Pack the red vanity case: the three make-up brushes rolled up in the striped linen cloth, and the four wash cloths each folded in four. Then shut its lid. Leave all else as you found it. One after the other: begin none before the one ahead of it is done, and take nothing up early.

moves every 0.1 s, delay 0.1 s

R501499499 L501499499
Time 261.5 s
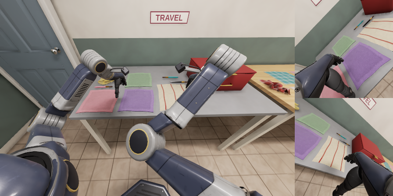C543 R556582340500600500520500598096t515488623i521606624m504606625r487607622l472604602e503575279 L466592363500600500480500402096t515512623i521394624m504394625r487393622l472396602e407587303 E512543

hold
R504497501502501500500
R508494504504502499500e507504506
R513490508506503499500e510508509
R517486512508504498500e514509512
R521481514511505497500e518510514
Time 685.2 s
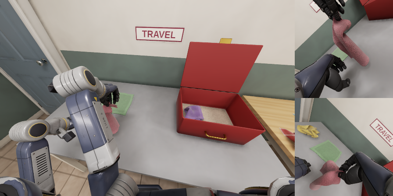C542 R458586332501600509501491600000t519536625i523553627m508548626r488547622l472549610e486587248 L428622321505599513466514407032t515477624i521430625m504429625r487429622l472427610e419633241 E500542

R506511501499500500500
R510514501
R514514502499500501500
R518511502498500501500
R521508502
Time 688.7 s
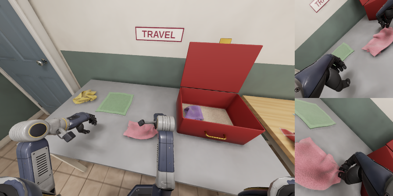C542 R520644335500600502501498600000t519536625i523553627m508548625r488547622l472549610e516629239 L427622321505599513466514407032t515477624i521430625m504429625r487429622l472427610e419633241 E500542

R504505499
hold
hold
hold
R501495499499499500500t500534484
R501490499t499524490i497487494m497497497r499505501l499505500
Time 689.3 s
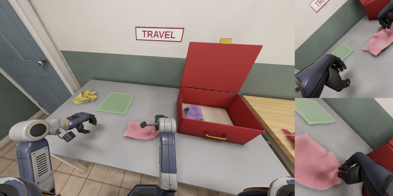C542 R521646335500600502501498600000t519536625i523553627m508548625r488547622l472549610e517629239 L427622321505599513466514407032t515477624i521430625m504429625r487429622l472427610e419633241 E500542

R501485498501500500500t497504497i498503499m497510500r499517502l499514501e490493505
R502481497t496489499i499514499m497520500r499520500l500521500
R503480496501500500500t497485500i499514498m498521501r500514499
R504480496502499500500t497483500i499516498m499517499r501508498l501508499
R504480496502498500500t499492501i499508500m500507500r501505499l501505499
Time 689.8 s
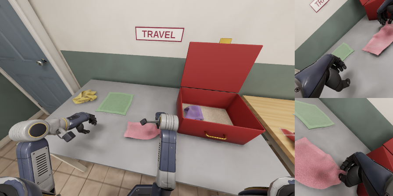C542 R521638334500600503500497600020t515530624i521564626m504565625r487565622l472568610e513627241 L427622321505599513466514407032t515477624i521430625m504429625r487429622l472427610e419633241 E500542

R504480495502497500500t500499500i500502500m500501500
R504481495502497500500
R504481494502498500500
R505481494502498500500
R505481494502497501500
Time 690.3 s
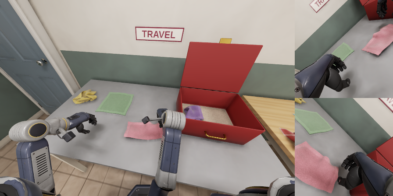C542 R523626332500600507495493600032t515523624i521571625m504571625r488570621l472572609e510624245 L427622321505599513466514407032t515477624i521430625m504429625r487429622l472427610e419633241 E500542

R505481494502497501500e490491508
R505481493501497500500e490490508
R505481492501497500500e492491509
R505481492502498500500
R505481492502498500500
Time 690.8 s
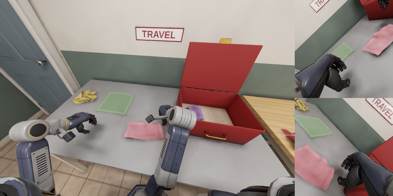C542 R526616328499599510490490599032t515523624i521570625m504571625r488570621l472572609e505620249 L427622321505599513466514407032t515477624i521430625m504429625r487429622l472427610e419633241 E500542

R506482492502497500500
R505486494
R504491496501499501500
R502495497
hold
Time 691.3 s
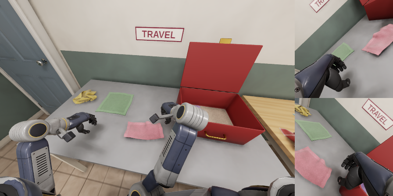C542 R528608326498599513487487598032t515523624i521570625m504571625r488570621l472572609e503616253 L427622321505599513466514407032t515477624i521430625m504429625r487429622l472427610e419633241 E500542

hold
R501500499
hold
hold
R501500499
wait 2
R501500499
R501499500
R500496501502500500500
R500492504504500501500
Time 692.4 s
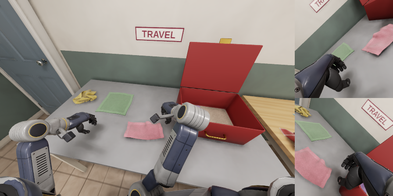C542 R527608326498599514487486598032t515523624i521570625m504571625r488570621l472572609e503616253 L427622321505599513466514407032t515477624i521430625m504429625r487429622l472427610e419633241 E500542

R500487506505499502500e503501509
R499483508506499502500e506502513
R499480509508499502500e507503513
R498476510510499502500e507503515
R498473511511499502500e509502517
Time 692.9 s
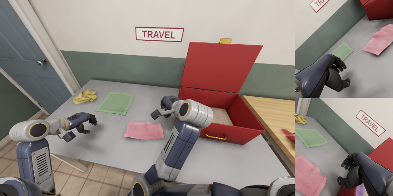C542 R526598332495596527486472595032t515523624i521570625m504571625r488570621l472572609e506617260 L427622321505599513466514407032t515477624i521430625m504429625r487429622l472427610e419633241 E500542

R497470511512498503500e511502519
R496468510513497503500e514503520
R495467508513496501500e516503521
R493466506514495500500e518503522
R492466504514494500500e521503523
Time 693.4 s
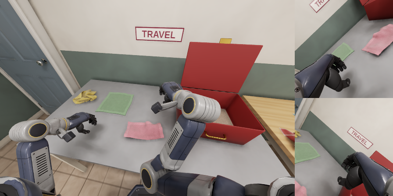C542 R523579338490586549481450584032t515523624i521570625m504571625r488570621l472572609e514618271 L427622321505599513466514407032t515477624i521430625m504429625r487429622l472427610e419633241 E500542

R490469502513493500500e524503523
R488472499512493498500e527503521
R486476497511492497500e529503520
R484481495510491496500e531503519
R482488492508490496500e534503518
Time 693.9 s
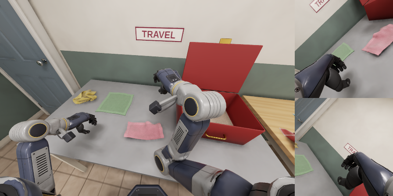C542 R515565339486574565466434567032t515523624i521570625m504571625r488570621l472572609e529619283 L427622321505599513466514407032t515477624i521430625m504429625r487429622l472427610e419633241 E500542

R481495490506489495500e536502516
R481501489503489495500e537501514
R482506488501489497500e540499512
R485506486499491500500e541496513
R491504487497493502500e541491515
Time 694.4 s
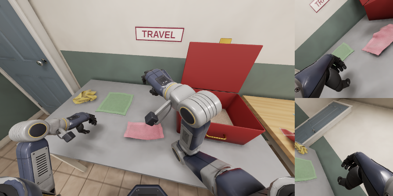C542 R504565333478572565450434556032t515523624i521570625m504571625r488570621l472572609e550619291 L427622321505599513466514407032t515477624i521430625m504429625r487429622l472427610e419633241 E500542

R497503490496496502500e543486515
R503505492495499502500e546483512
R507510493494500500500e547481508
R510517495492501499500e546481504
R513522496490503498500e545481500
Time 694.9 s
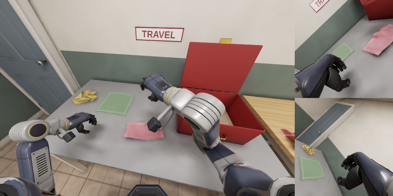C542 R505571329476579557450440562032t515523624i521570625m504571625r488570621l472572609e575609297 L427622321505599513466514407032t515477624i521430625m504429625r487429622l472427610e419633241 E500542

R516526496489505497500e544481496
R518528496488506497500e542481493
R520530496487507497500e539482490
R522530496487508497500e536483488
R523530495487508498500e533484485
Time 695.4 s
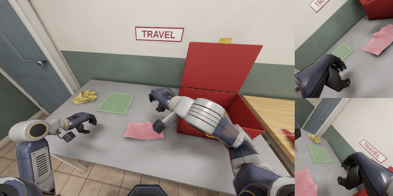C542 R516588326486591539456459580032t515523624i521570625m504571625r488570621l472572609e597599292 L427622321505599513466514407032t515477624i521430625m504429625r487429622l472427610e419633241 E500542

R524528494488508498500e528485484
R523525493489509498500e525486485
R521523492489509498500e521486487
R519520493490507498500e518489487
R516516494492506498500e513491490
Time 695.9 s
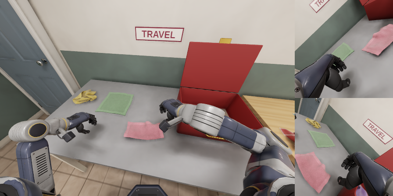C542 R528602322494598520468479593032t515523624i521570625m504571625r488570621l472572609e610592284 L427622321505599513466514407032t515477624i521430625m504429625r487429622l472427610e418633241 E500542

R513512494494506499500e510493492
R509508495496504499500e507495494
R506505497498502499500e504497496
R503502498499501500500e502498498
hold
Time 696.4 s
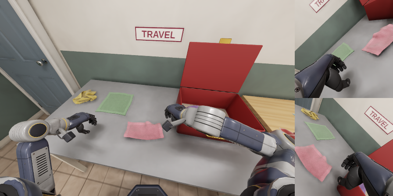C542 R533607320497599513475486596032t515523624i521570625m504571625r488570621l472572609e614590280 L427622321505599513466514407032t515477624i521430625m504429625r487429622l472427610e418633241 E500542

hold
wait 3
R499499499
hold
hold
L507501503500499500500t500499500i500501500m500502500r500501500l500501500
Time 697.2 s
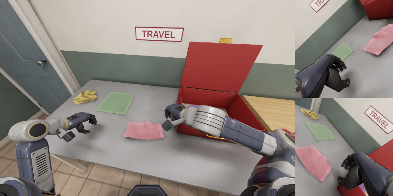C542 R532607320496599513475486596032t515523624i521570625m504571625r488570621l472572609e614589281 L427622321505599513466514407032t515477624i521430625m504429625r487429622l472427610e418633241 E500542

L516503507499498500500t500497500m500501500
L524506510498498501500t501490498i500505499m500503499
L528508513498497501500t500497500i500501500m500501500
R500500499 L530509514498497501500t500502500
L530509514497497501500t499505501
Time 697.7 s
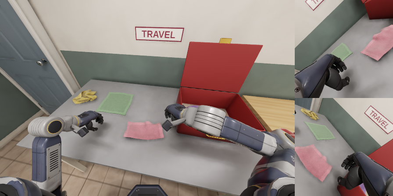C542 R532607320496599513475486596032t515523624i521570625m504571625r488570621l472572609e614589281 L438625326503599510470511405024t516471623i521433625m504432625r487430622l472428610e420634246 E500542

L529510514497497501500
L528511514498496501500
L528512513498496501500
L528512513498497501500e499496517
L529513514497497501500
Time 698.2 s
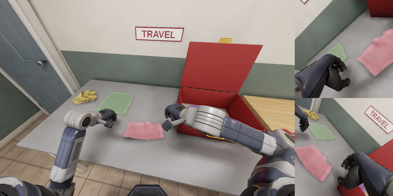C542 R532607320496599513475486596032t515523624i521570625m504571625r488570621l472572609e614589281 L454632334501600505476505403029t515475624i521432625m504431625r487430622l472428610e421632255 E500542

L530513515498497500500
L530514515498497500500
L527516513498498500500
L520519510498498500500
L513522506
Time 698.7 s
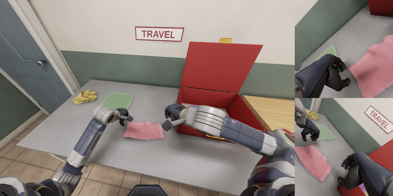C542 R532607320496599513475486596032t515523624i521570625m504571625r488570621l472572609e613589281 L470640342500600499481499402029t515475624i521431625m504431625r487430622l472428610e424630265 E500542

L507521503500499500500
L502516501
L500509499
hold
hold
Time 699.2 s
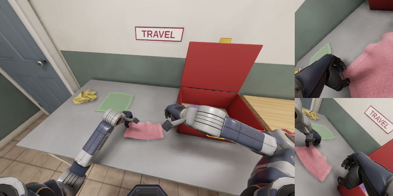C542 R532607320496599513475486596032t515523624i521570625m504571625r488570621l472572609e613589281 L473649343500600498482498402029t515475624i521431625m504431625r487430622l472428610e426633262 E500542

hold
hold
L500501499
hold
L500501499
hold
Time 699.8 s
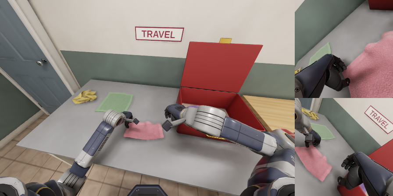C542 R532607320496599513475486596032t515523624i521570625m504571625r488570621l472572609e613589281 L473649343500600499482499402028t515475624i521431625m504431625r487430622l472428610e426633262 E500542

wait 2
L499500500t500495500i500504500m500505500r500506500l500505500
L499501500
L500502499i500504500m500505500r500506500l500506499
Lt500496500i500505500m500505500r500506500l500506499
L500502499t500496500m500505500r500506500l500506500
